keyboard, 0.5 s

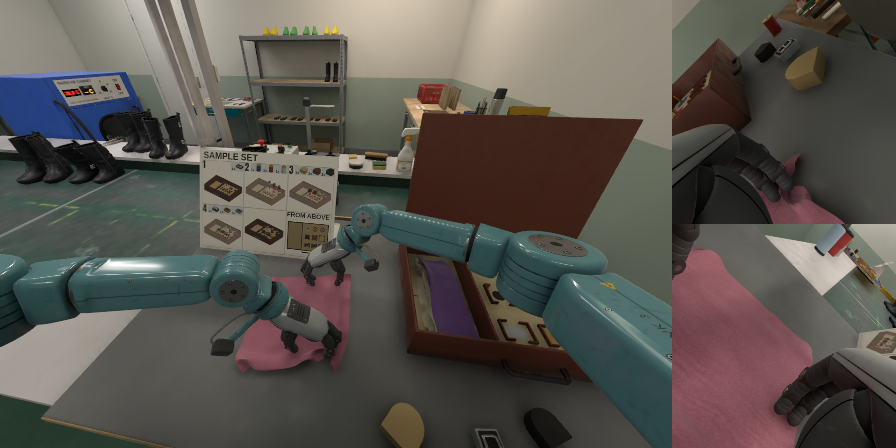R -30 475 380, 0 100 0, -100 0 7, 50, tips 15 14 124, 21 79 125, 4 79 125. L -51 474 209, 0 100 0, -100 0 6, 51, tips 15 -13 124, 21 -79 126, 4 -79 125. Base. Head 0 37. Camera 490, 0 60 80, 100 0 0

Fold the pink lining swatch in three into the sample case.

R> x27 thumb 1 17 -2 index 0 -13 -1 middle 0 -7 -1 L> a1 s1 x28 thumb 1 -18 -2 index 0 14 -2 middle 0 8 -1
